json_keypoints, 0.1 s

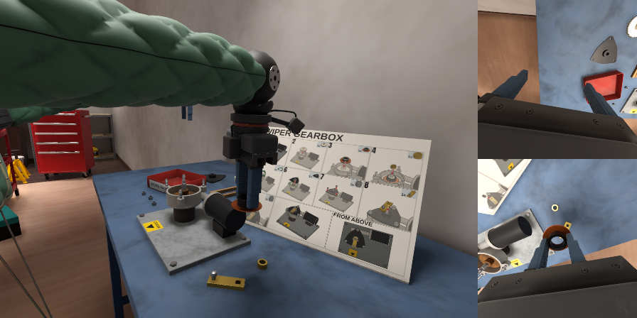R 716 -546 1021, 0 1 -100, -2 -100 -1, 35. L 809 274 1123, 0 0 -100, 0 -100 0, 110. Camera 518 -903 1183, 44 87 -22, 90 -44 3
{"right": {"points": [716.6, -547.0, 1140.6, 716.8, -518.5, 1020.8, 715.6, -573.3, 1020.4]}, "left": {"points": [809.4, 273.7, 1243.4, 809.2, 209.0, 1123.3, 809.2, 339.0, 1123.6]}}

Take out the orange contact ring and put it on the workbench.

{"right": {"points": [726.9, -592.8, 1100.4, 728.6, -570.4, 980.4, 726.0, -615.3, 980.4]}, "left": {"points": [808.9, 274.0, 1243.9, 808.8, 209.1, 1123.9, 808.8, 339.1, 1124.0]}}
